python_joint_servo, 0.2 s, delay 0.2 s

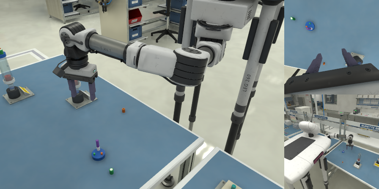R joints -14 102 84 98 77 95 78, 656 -301 169, 0 0 -100, 30 -95 0, 65. Torso joints 647. Base. Camera 1116 260 642, -69 -46 -56, -56 83 1
arm.servo_j([-0.246, 1.786, 1.464, 1.706, 1.345, 1.650, 1.360])
arm.gripper.move(0.065)
torso.move(0.647)
base.move(0.000, 0.000, 0.000)

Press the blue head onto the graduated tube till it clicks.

arm.servo_j([-0.444, 1.684, 1.510, 1.728, 1.451, 1.616, 1.930])
